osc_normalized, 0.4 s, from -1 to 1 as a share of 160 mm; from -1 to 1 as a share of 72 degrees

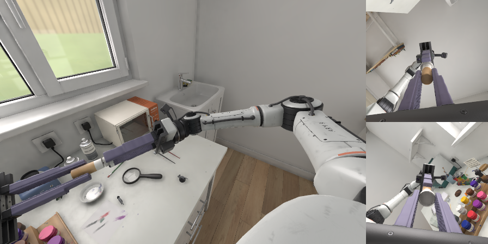R 431 -36 317, -1 100 0, 46 0 -89, 35. L 429 27 317, 1 -100 0, 89 1 46, 22. Base. Head -35 34. Camera 143 -51 580, 68 -47 -56, -57 -82 0

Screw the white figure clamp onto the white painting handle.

[-0.004, 0.005, -0.003, -0.004, 0.650, -0.002, 0.61, 0.003, 0.002, 0.001, 0.006, -0.650, 0.001, 1.00, 0.000, 0.000, 0.000, 0.000, 0.000]
